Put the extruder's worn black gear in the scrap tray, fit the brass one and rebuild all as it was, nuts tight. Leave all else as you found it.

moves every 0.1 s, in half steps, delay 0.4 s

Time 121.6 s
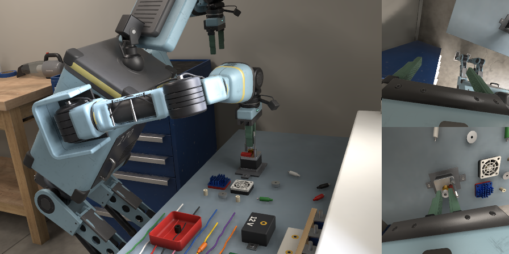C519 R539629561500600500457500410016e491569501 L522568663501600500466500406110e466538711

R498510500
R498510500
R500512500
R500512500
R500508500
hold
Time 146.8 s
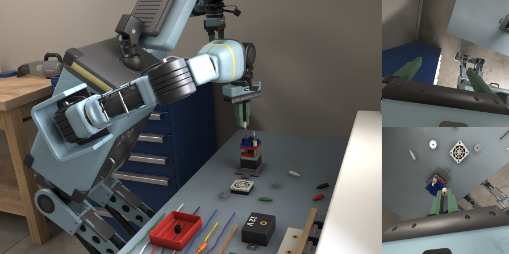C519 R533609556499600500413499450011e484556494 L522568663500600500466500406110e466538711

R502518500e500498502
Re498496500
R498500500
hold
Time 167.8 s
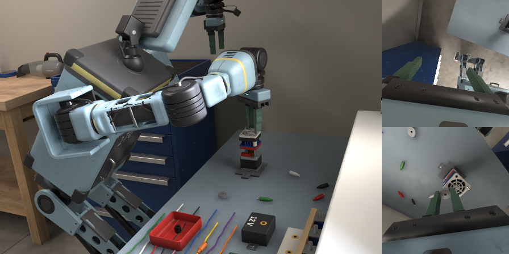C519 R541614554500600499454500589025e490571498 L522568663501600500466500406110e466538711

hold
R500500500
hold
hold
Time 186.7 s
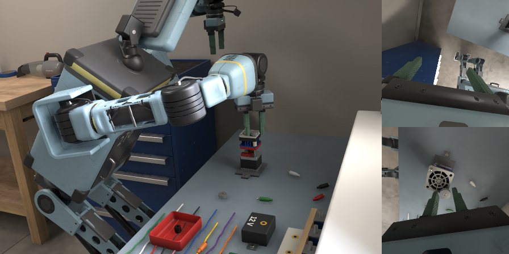C519 R541617554500600500598500520033e490571497 L522568663500600500466500406110e466538711

R500500500500388500500
R500500500500388500500
R500500500500390500487e500502500
R500500500500454500500
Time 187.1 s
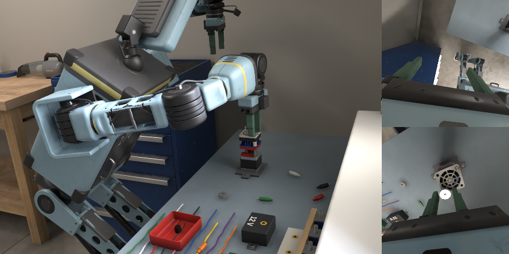C519 R541617554500600500547500588033e490573497 L522568663501600500466500406110e466538711

R500500500500546500500
R500500500500600500500
R500500500498612500500
R500500500500612502494
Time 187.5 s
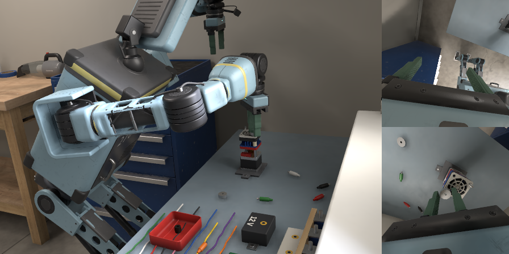C519 R541618554500600500472500596026e490574497 L522568663500600500466500406110e466538711

R500500500500612502500
R500500500500612500500e500484500
R500500500498616500500
R500500500498618500500
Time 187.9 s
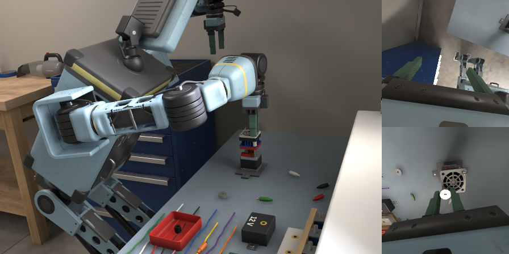C519 R541618554500600500541500591025e490574497 L522568663501600500466500406110e466538711

R500500500500618500500
R500500500500618500500
R500500500500618500500
R500500500500618500500
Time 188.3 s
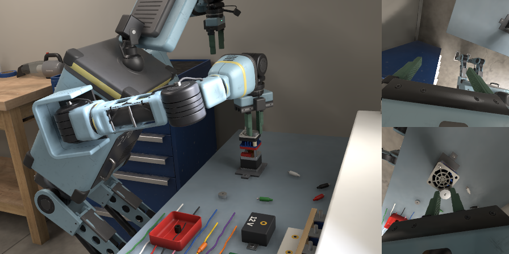C519 R541618554500600500596500527025e490571497 L522568663501600500466500406110e466538711

R502500500500618500500
R502500500500618502500e499484506
R502500500500618502500
R502500500500618500500
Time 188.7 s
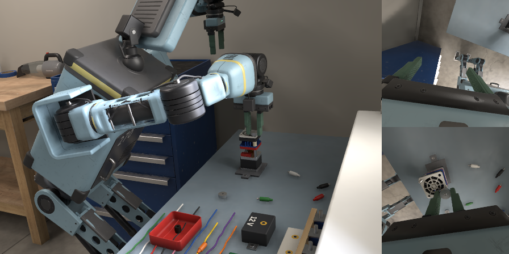C519 R541618554500600500582500442025e489570497 L522568663500600500466500406110e466538711

R502500500498618500500
R502500500498618500500
R502500500498620500500
R500502500498618500500e495478505
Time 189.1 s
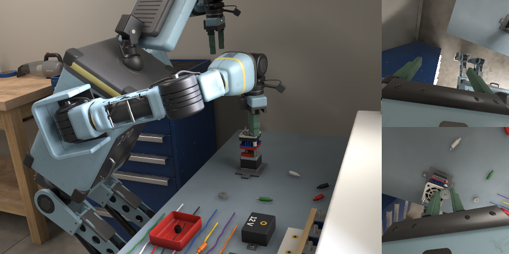C519 R541618554499600500506500400025e489567497 L522568663501600500466500406110e466538711

R500502498498618500500
R500502498500618500500
R500502500500618502500
R500502500500596502500
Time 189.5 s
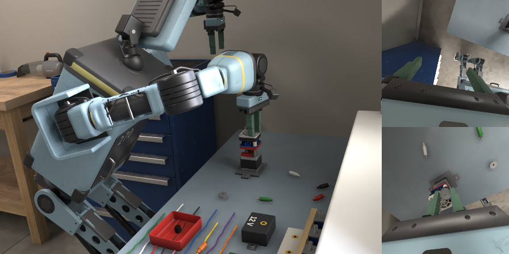C519 R541618554500600500426500433025e488564497 L522568663501600500466500406110e466538711

R500502500498548500500
hold
R500502498500502500500
hold
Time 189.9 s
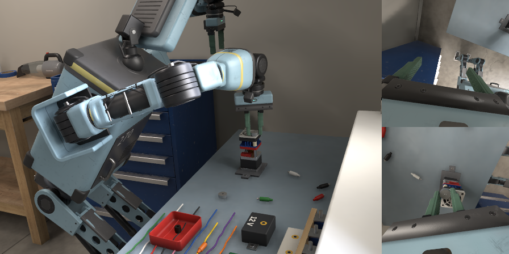C519 R541618554500600500401500514025e487560498 L522568663501600500466500406110e466538711

R500500498500476500510
R500500500500430500508
R500500500500394500500
R500500500500382500500
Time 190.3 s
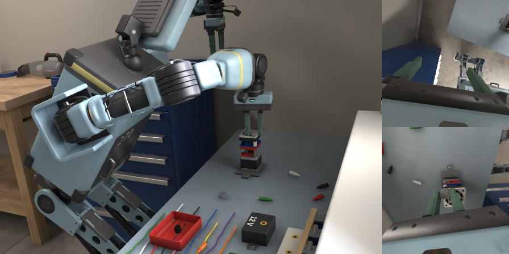C519 R541618554500600500404500527025e487559499 L522568663501600500466500406110e466538711

R500498500500382500500
R500500500500382500500e502510498
R500500500502384500500
R500500500500382500500
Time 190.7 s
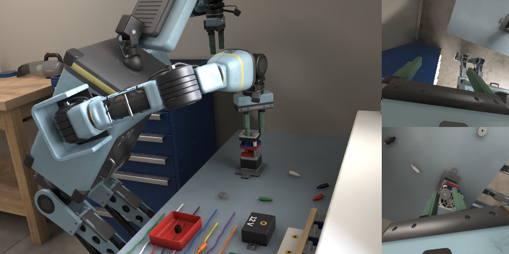C519 R541618554500600500405500470033e487561498 L522568663501600500466500406110e466538711

R500500500500382500500
R500500500500380500500
R500500500502382500500
R500500500502384500500
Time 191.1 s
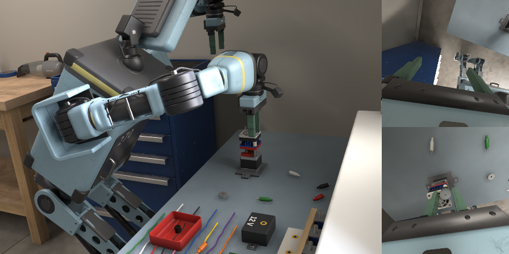C519 R541618554500600500463500407033e488564497 L522568663500600500466500406110e466538711

R500500500500382498500
R500500500500382498500e500506498
R500500500500382500500
R500500500500382500500
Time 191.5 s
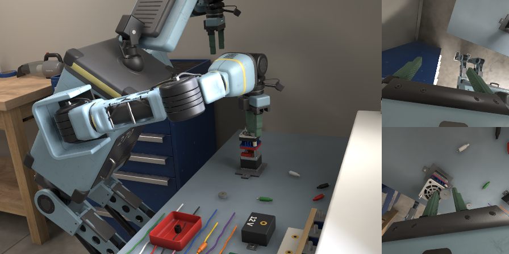C519 R541618554499600500550500413033e489568497 L522568663501600500466500406110e466538711

R500500500502382500500
R500500500502382500500
R500500500500384500500e502502502
R500500500500386500500
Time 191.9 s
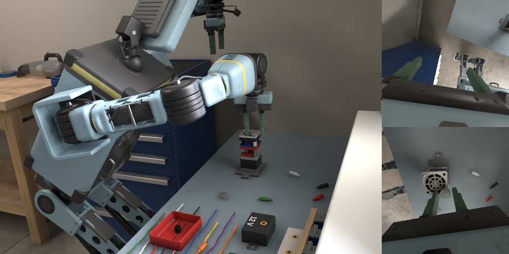C519 R541618554500600500599500485033e489570497 L522568663500600500466500406110e466538711

R502500500500388500500
R500502500500388500500
R500500500500388500500
R500500500500388500500
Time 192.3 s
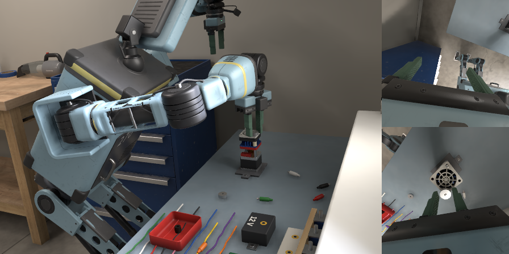C519 R541617554500600500574500567033e490572497 L522568663501600500466500406110e466538711

R500500500500410500484
R500500500500490500500
R500500500500570500500
R500500500500606500500e496486497
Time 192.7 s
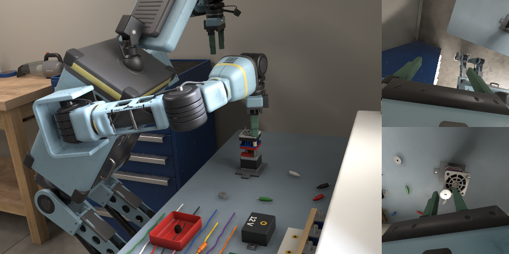C519 R541618554500600500498500600033e490574497 L522568663500600500466500406110e466538711

R500500500500612500500
R500500500500612500500
R500500500500610500490
R500500500500610500500
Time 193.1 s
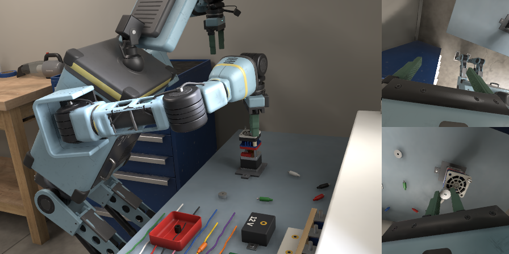C519 R541618554500600500507500600025e490575497 L522568663501600500466500406110e466538711

R500500500500612502500
R500500500500610502500
R500500500498610502500
R500500500498612502500
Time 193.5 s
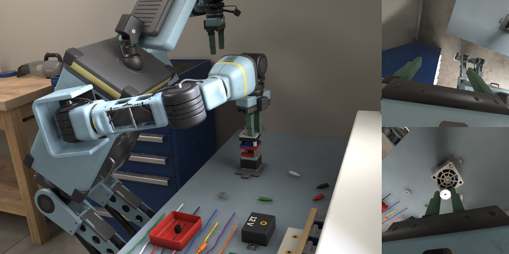C519 R541618554500600500580500561025e490572497 L522568663501600500466500406110e466538711

R500500500500612500500e498484502
R500500500500612500500
R500502500500612500500
R500502500500610500500
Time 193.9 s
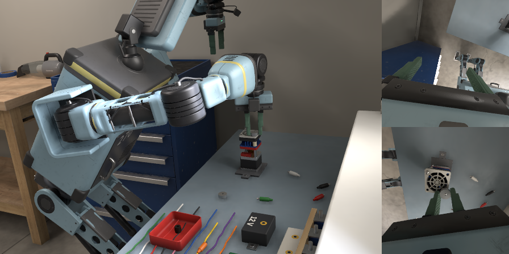C519 R541618554500600500598500481025e490571497 L522568663501600500466500406110e466538711

R500502500500610502500
R500502500500610502500
R500502500500612500500
R500502500500612500500
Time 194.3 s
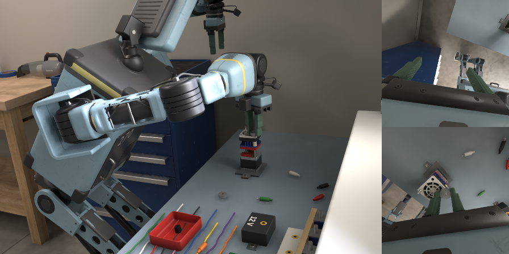C519 R541618554500600500551500414025e489568497 L522568663501600500466500406110e466538711

R500502500500612502500e495480503
R500502500500610502500
R500502500498610502500
R500502498498612500500
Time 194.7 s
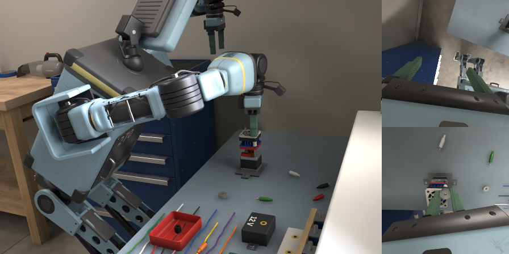C519 R541618554500600500469500405025e488566497 L522568663501600500466500406110e466538711

R500502498500602500500
R500500500500462500500
hold
hold
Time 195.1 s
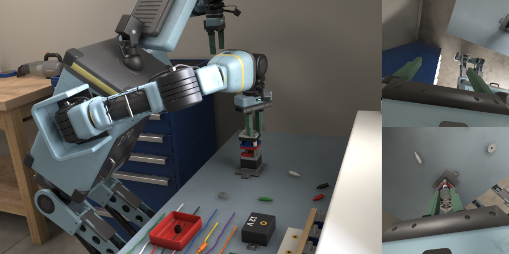C519 R541618554500600500409500459025e488562498 L522568663501600500466500406110e466538711

hold
hold
R500500500500518502500
R500500500500538502500
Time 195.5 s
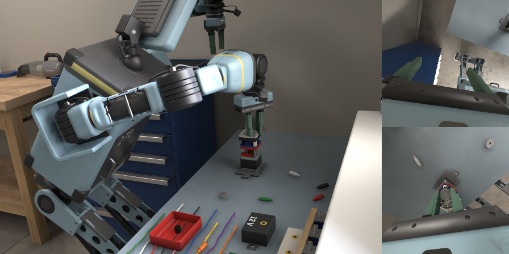C519 R541618554500600500411500454024e488562498 L522568663500600500466500406110e466538711

R500500500500546500500
R500500500500548500500
R500500500500546500500
R500500500500540500500
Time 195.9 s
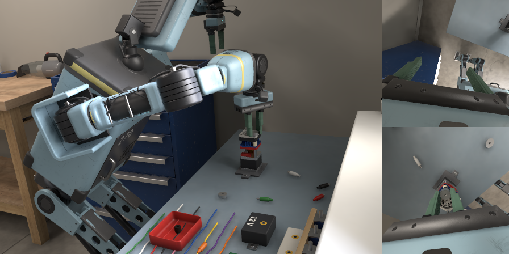C519 R541618554499600500408499461024e488562498 L522568663501600500466500406110e466538711

R500500500500532500500
R500500500500522502500
R500500500500512502500
hold
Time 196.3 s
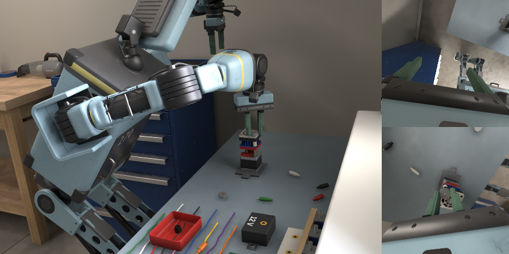C519 R541618554500600500400500493025e487561498 L522568663501600500466500406110e466538711

hold
R500500498498516500500
R500500498498532500500
R500500500500530500500
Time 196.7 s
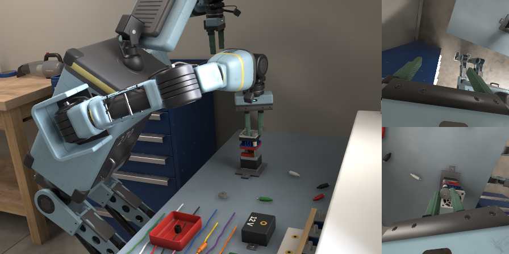C519 R541618554499600500400499507025e487561498 L522568663501600500466500406110e466538711

R500500500500522500500
hold
hold
R500500500500502500500
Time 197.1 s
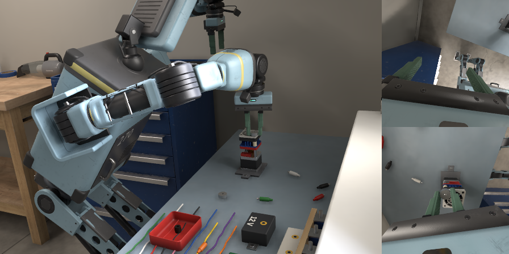C519 R541618554500600500402500521025e487560499 L522568663501600500466500406110e466538711

hold
R500500500500502500512
hold
hold
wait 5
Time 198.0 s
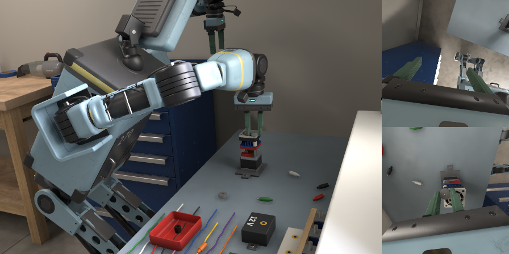C519 R541618554500600500404500527024e487560499 L522568663501600500466500406110e466538711

R500496500
R500484500
R498470500500496500500
R489464492500468500500e489480492
R479468481500436500500
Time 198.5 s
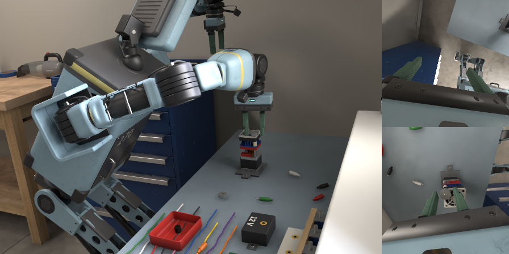C519 R541618554500600500404500528036e487560499 L522568663501600500466500406110e466538711

R460482459500416500500
R444494445502404500500
R438504440502398500500
R442512441500396500500
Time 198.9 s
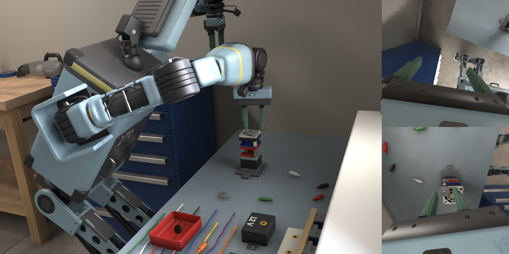C519 R540612553500600500402500518036e486557498 L522568663500600500466500406110e466538711

R451528448500398500500
R461546452500398500500e470536445
R468560457500398502500e473542451
R472568459500398502500e478546460
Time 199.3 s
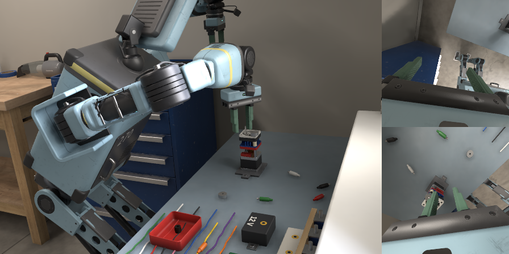C519 R529610542500600500413500450036e479558483 L522568663500600500466500406110e466538711

R474572460500398500500e474546460
R474574460500396500500e472548461 Le498498500
R476574460500398500500e473546467
R477570462500404500500e470542469
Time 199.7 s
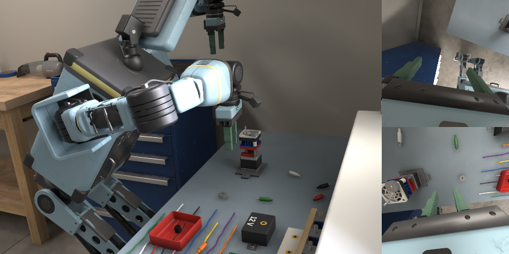C519 R520620531500600500474500404036e472566470 L522568663501600500466500406110e466538711

R480552471502424500500e473528476
R487534480500448500500e480518483
R495516491500474500500
R498506498
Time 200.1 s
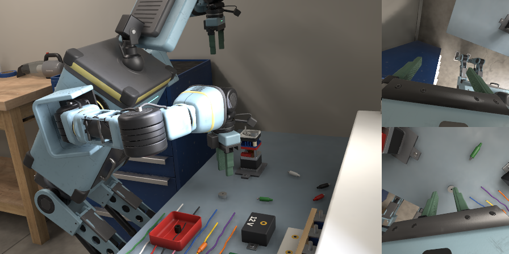C519 R514636522500600500549500413036e466577462 L522568663501600500466500406110e466538711

R500500500500500500500
hold
hold
hold
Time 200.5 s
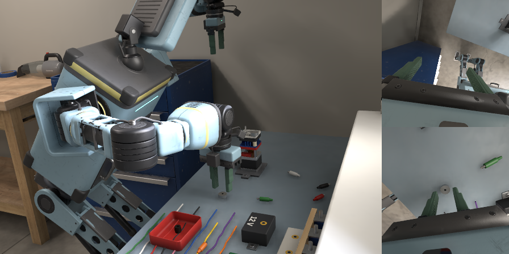C519 R511644518500600500580500440036e462582458 L522568663501600500466500406110e466538711

R502512502
R502524502
R500528502
R500522500
R500512500
R500504500500500500483
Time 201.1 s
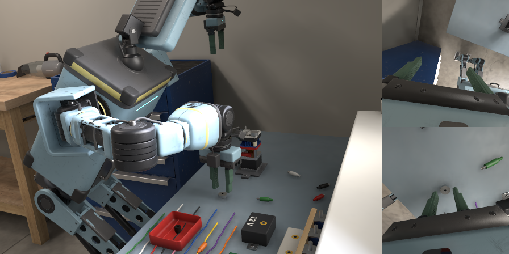C519 R511645518500600500580500440036e463582458 L522568663501600500466500406110e466538711

hold
hold
hold
R500496500
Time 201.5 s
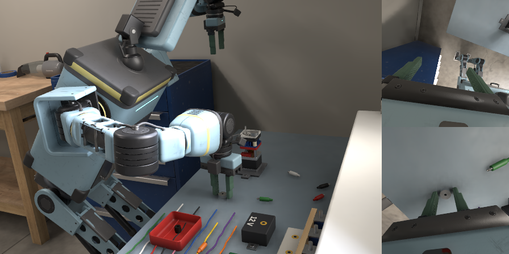C519 R511650518500600500580500440036e463585459 L522568663501600500466500406110e466538711

R500480500
R502458502500496500500
R506432511500478500500
R515414522500456500500
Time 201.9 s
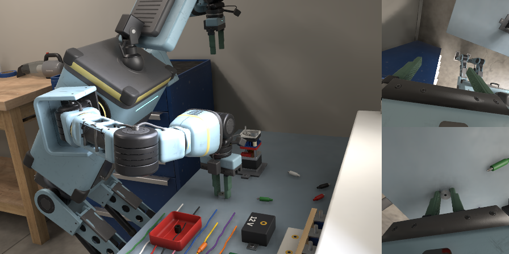C519 R511650518500600500580500440024e463585459 L522568663501600500466500406110e466538711

R525410536500430500500e532454531
R529416547500408500500e539456538
R533418552500398500500e541462547
R534420554500398500500e543470551
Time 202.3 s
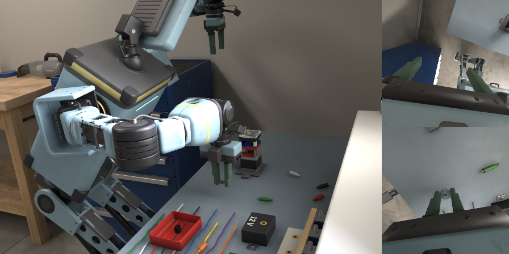C519 R512638520500600500587500450024e463581459 L522568663501600500466500406110e466538711

R535432560500396500500e544472557
R536446568500392500500
R539468579500394500500
R539488589500396500500
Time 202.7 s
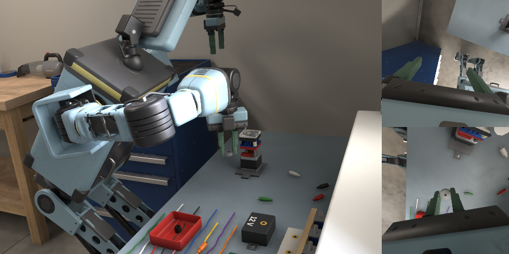C519 R519619530500600500599500517024e471571468 L522568663501600500466500406110e466538711

R540496595502396500500
R538500593502398500500
R534506582500404498500
R527510563500416498500e522504566
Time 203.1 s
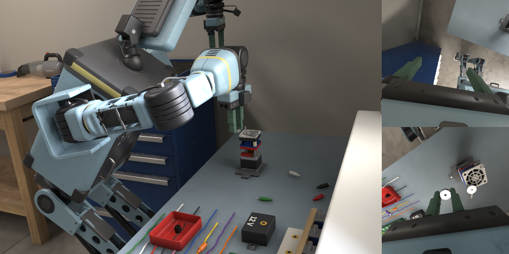C519 R527609546499600500556501583024e482567482 L522568663501600500466500406110e466538711

R515518535502440498500e511508532
R504522511502466498500e503510505
R500516500500486500500
R500506498
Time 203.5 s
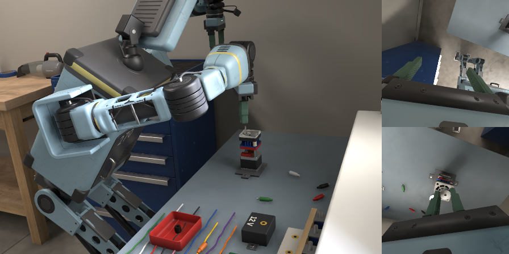C519 R535610566499600499485500599024e491569502 L522568663500600500466500406110e466538711

R500500500500500500500
hold
R500500498
R500506498
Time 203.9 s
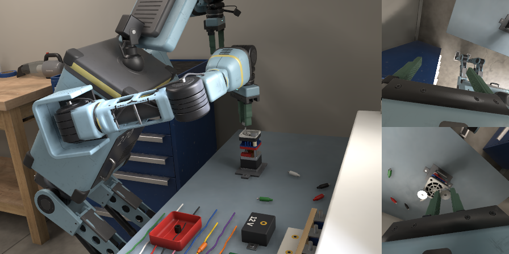C519 R536613568500600500463500593024e492571506 L522568663500600500466500406110e466538711

R500510500
R500510500
R500516500
R500500500
hold
